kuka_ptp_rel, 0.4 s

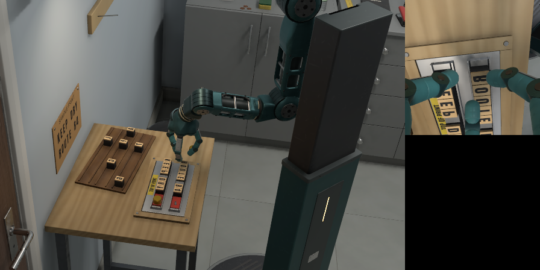R joints -66 -8 112 -33 -80 -124, 251 240 74, 0 1 -100, -99 -16 0, 37, tips 0 -27 152, 23 13 152, -23 13 152. Torso joints 837. Base. Camera -946 1174 1239, 62 -53 -58, -61 -79 7

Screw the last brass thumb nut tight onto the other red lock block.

PTP_REL {A1 23.81, A2 -6.45, A3 4.88, A4 17.70, A5 15.25, A6 -31.42}
GRIP(37.1)
